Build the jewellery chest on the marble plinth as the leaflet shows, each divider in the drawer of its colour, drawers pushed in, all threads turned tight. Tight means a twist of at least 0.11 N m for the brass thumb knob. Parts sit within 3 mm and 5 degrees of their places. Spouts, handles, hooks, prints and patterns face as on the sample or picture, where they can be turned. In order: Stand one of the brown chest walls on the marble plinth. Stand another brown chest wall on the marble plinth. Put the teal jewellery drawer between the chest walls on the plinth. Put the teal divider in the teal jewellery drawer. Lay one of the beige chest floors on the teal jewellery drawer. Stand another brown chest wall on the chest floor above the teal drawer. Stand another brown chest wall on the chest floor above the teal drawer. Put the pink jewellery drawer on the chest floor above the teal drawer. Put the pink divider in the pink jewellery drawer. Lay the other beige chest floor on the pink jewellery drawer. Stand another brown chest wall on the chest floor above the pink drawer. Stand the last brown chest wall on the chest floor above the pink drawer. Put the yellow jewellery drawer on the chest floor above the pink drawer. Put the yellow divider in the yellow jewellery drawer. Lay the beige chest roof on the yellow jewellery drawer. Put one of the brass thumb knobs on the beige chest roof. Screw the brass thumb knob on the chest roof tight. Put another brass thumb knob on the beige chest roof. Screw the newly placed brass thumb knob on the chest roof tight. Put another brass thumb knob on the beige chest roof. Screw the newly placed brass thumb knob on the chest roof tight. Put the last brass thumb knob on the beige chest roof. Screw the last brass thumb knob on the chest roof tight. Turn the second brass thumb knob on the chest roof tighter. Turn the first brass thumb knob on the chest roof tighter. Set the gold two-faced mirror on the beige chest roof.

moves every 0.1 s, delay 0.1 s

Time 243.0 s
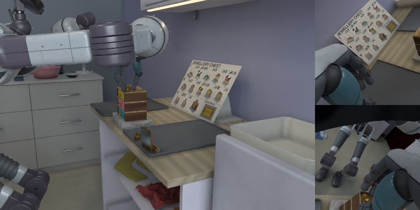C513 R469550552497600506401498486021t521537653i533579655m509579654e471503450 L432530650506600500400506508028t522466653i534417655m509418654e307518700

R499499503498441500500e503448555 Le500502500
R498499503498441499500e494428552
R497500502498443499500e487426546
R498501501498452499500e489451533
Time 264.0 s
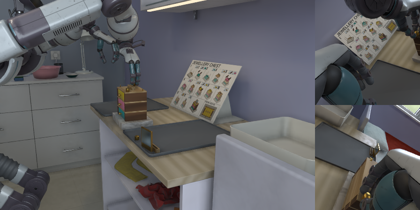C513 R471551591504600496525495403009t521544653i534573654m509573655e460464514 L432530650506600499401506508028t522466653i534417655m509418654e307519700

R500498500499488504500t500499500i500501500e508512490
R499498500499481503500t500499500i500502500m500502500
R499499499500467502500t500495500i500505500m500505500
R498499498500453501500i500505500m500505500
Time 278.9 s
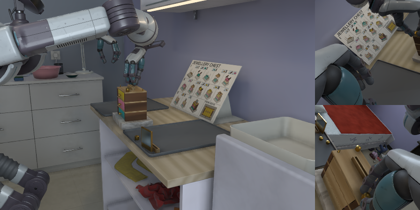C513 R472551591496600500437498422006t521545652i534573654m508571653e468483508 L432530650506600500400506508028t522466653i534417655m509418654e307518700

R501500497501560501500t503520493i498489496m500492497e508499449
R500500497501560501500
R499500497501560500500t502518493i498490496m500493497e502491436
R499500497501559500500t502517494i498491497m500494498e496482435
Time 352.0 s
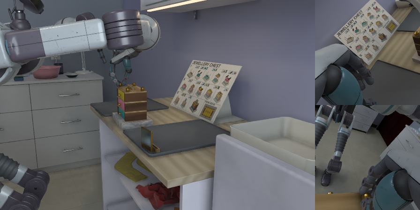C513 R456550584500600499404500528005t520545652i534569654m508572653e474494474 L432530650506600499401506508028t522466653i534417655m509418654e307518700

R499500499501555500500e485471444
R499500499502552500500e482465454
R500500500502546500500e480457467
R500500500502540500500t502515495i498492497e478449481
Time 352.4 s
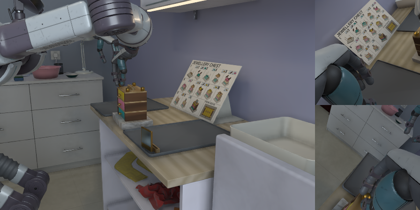C513 R456550583499600500450500587006t520545652i534569654m508572653e468483453 L432529650506600499401506508028t522466653i534417655m509418654e307518700

R500500500501536500500m501493497
R500500501501532499500e470431507
R500500501500529499500
R500500501500526499500
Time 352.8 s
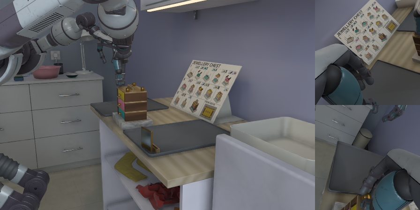C513 R455550584500600502496498600006t521544652i534569654m509572653e458459450 L432530650506600500400506508028t522466653i534417655m509418654e307518700

R500500500500523499500t502514496i498493497m499494498e467444527
R500500500500521499500e481471516
R500501500500521500500e496494505
R500501500500523500500e509511498
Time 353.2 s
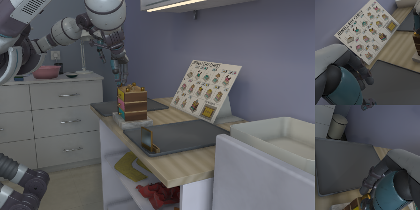C513 R455550584500600502532498595006t520545652i533570654m508572654e446438459 L432530650506600499401506508028t522466653i534417655m509418654e307518700

R500501501500529500500t502513496e521528495
R500501501500534500500e526536499
R500501501500540500500
R500501501499546500500
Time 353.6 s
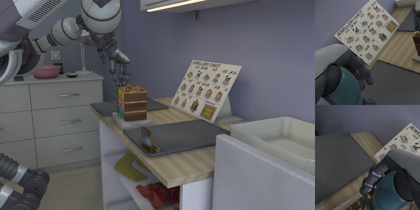C513 R455550584500600502565498576006t521545652i534570654m508572654e453446458 L432530650506600500400506508028t522466653i534417655m509418654e307518700

R500500502499550499500t502512496e496484557
R500501502499552499500e503497558
R501501502499553499500i498493498e519527553
R501501502499554500500e529550550
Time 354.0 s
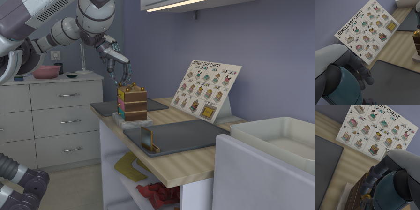C513 R454550585502600503599498516006t521544652i533570654m508572654e454445476 L432529650506600500401506508028t522466653i534417655m509418654e307518700

R501501501498556501500
R501501501498557501500
R500501502498555500500t502513496i499495498m501497498
R500501501498546500500
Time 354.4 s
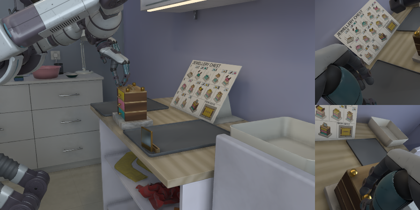C513 R455550585502600502581499442007t520543652i533569654m508571653e461459495 L432530650506600500400506508028t522466653i534417655m509418654e307518700

R500501501498535501500e497504525
R501501501499524501500m500494498e492492518
R500500501499516501500t503514496i498494498e489484513
R500500500500508501500
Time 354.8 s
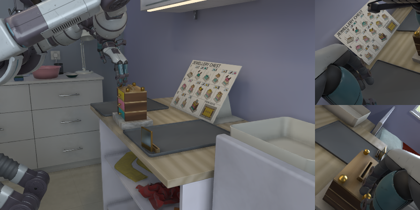C513 R455550585502600500547499412007t520544652i533569654m509573654e460460506 L433530650506600500400506508028t522466653i534417655m509418654e307518700

R500501500500503501500m500493497
hold
Rt503512496i499493497m500494497
Rt502508497i499495498m500496498
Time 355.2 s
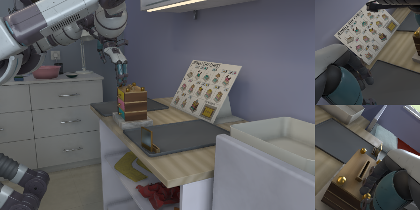C513 R455550585502600499543499410007t520544652i534569654m509573654e458457507 L432530650506600500400506508028t522466653i534417655m509418654e307518700

R500501501499498501500t501503500i500499500m500499500
R500500501498496502500t499500500i500501500m500501500
R500499501498494502500t500499500
R499499500498492502500i499501500m500501500
R499498500498485501500t500499500i499501500
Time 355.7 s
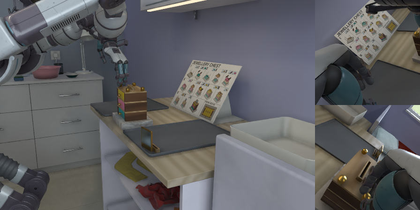C513 R455550585500600497547498412010t520543653i534571654m509575654e458457508 L432530650506600500400506508028t522466653i534417655m509418654e307518700

R499498500498476501500t500497500i499503500m500503500e498492491
R498498499499461500500t500496500i500504500m500505500
R498499498500449500500t500497500i500504500e502491465
R498500497501443500500m500501500e513508449
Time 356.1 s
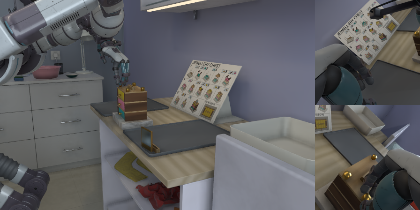C513 R455550585500600494574496433016t520540653i533575654m509578654e458455504 L432530650506600499400506508028t522466653i534417655m509418654e307518700

R499500497501441501500t501499500i500502500e518520437
R500500497502441501500i500502500
R501500497502442500500e509519425
R500500497502443500500t501499500e504520425
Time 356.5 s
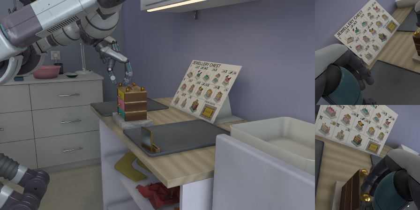C513 R455550585504600495600496508020t521538653i533578655m509579654e463460482 L432530650506600499401506508028t522466653i534417655m509418654e307518700

R500499498502445501500t500499501
R501500498502451501500t500499501e499525439
R503500498502457501500
R502500499501460501500
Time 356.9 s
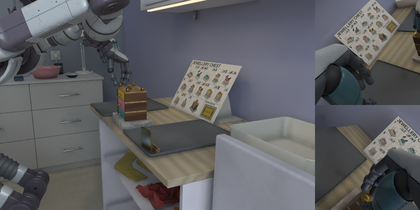C513 R455549584507600500561496579022t521537653i533579655m509579654e464470451 L432530649506600499401506508028t522466653i534417655m509418654e307518700

R502500500501464501500e498515473
R502500500502467501500
R502500500501469502500
R502500500501470502500e508534491
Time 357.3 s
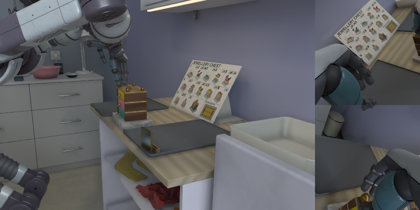C513 R455549584507600503520496598022t521537654i533579655m509579654e463474444 L432530650506600499401506508028t522466653i534417655m509418654e307518700

R502500500500470501500e512546496
R502501500500469501500
R502501500500466502500
R502500501500463502500e512538518
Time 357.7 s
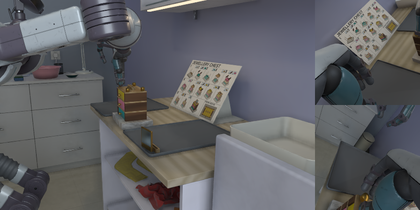C513 R456549583505600505478496597022t521537654i533579655m509579654e467489443 L432530650506600500400506508028t522466653i534417655m509418654e307518700

R501501501500459501500
R501500502499454501500e513529539
R501501502499449501500
R501500503499445501500e511516560
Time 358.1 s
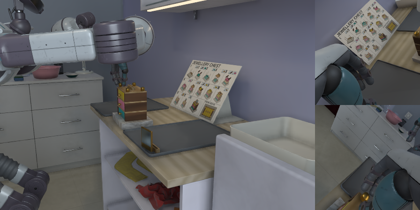C513 R457549583502600507429496570022t521537654i533579655m509579654e472504453 L432529650506600500400506508028t522466653i534417655m509418654e307518700

R500500503499442500500
R500499504498441500500e504494568
R499500504498441500500e500484566
R499499503498441499500e495463560
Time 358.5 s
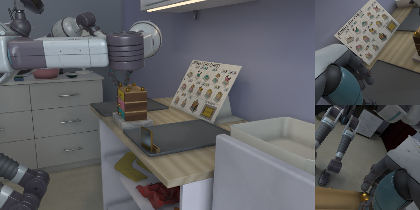C513 R457550584497600507400497498022t521537654i533579655m509579654e475509477 L433530650506600500400506508028t522466653i534417655m509418654e307518700

R498500503498441499500e490451554
R499499502498443498500e489455547 Le499502500
R498501502499446499500e486454538
R498503501499453499500e485455529
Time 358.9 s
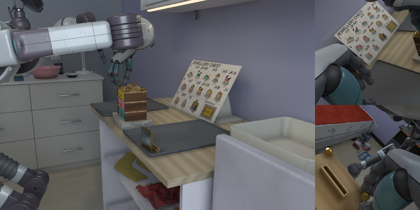C513 R456550585494600502433498425022t521537654i533579655m509579654e472493498 L432529650506600500400506508028t522466653i534417655m509418654e307517700

R500499500499462498500e485456520
R498502499499473499500e490474512
R499501499499482499500
R500501500500490499500
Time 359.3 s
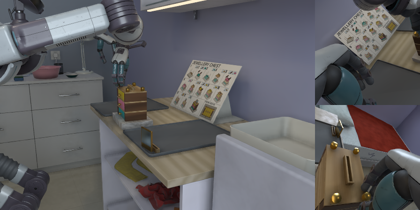C513 R456551585495600498483497401022t521537654i533579655m509579654e467479506 L432530650506600500400506508028t522466653i534417655m509418654e307518700

hold
hold
hold
Rt500502500i500499500
R500499500t500506500i500496500m500496500e498495502
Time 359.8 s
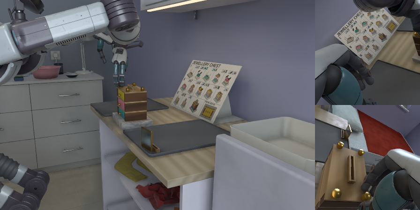C513 R456551585496600498492497400022t521537654i533579655m509579654e467478507 L432530650506600500400506508028t522466653i534417655m509418654e307518700

R500498500500502500500i501495500
Rt500506500i500495500m500496500
R500500500500503500500i500495500m500495500
R501500500500504500500t501504498i500498499m500499499
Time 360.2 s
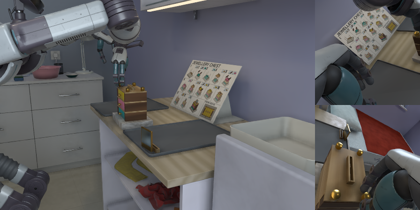C513 R455550585496600498490497401012t521543654i534575655m509575654e466477507 L432530650506600500400506508028t522466653i534417655m509418654e307518700

R501500500500506500500t501510496i499496498m500497498
R501500500500512500500t502513495i499494497m499495497
R501500500499520500500i499495498e501501496
R501500499500535500500t502513496i499494498m500494498e503502490
